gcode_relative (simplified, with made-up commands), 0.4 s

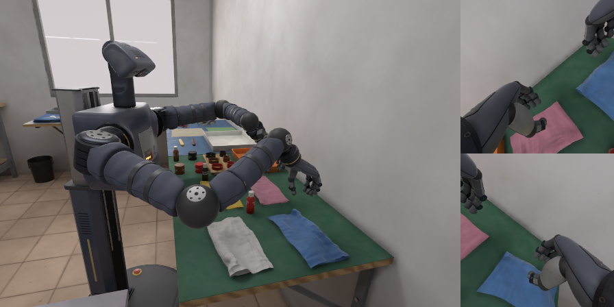R 660 -80 146, 3 6 -100, 93 37 4, 31, tips 15 25 124, 21 70 125, 4 72 125, -12 72 122, -28 74 109. L 597 104 146, 4 -3 -100, -98 -20 -4, 31, tips 15 -25 124, 21 -71 125, 4 -72 125, -13 -73 122, -28 -74 109. Base. Camera 449 -821 522, -4 94 -33, 100 5 3

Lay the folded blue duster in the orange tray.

T1 G91 G1 X35.5 Y-52.7 Z-9.7 A-0.4 B0.4 C0.6 S24.6
T1 M100 (thumb) -0.2 1.2 -0.2
T1 M100 (index) 0.0 -2.6 -0.1
T1 M100 (middle) 0.0 -1.5 0.0
T1 M100 (ring) 0.0 -3.1 -0.1
T1 M100 (little) -0.1 -2.6 0.0
T2 G91 G1 X32.6 Y-55.0 Z-10.2 A-0.4 B0.4 C0.8 S24.5
T2 M100 (thumb) 0.5 0.0 0.6
T2 M100 (index) -0.1 1.1 0.8
T2 M100 (middle) 0.5 1.0 -0.3
T2 M100 (ring) 0.0 2.8 0.0
T2 M100 (little) -0.1 2.9 0.0
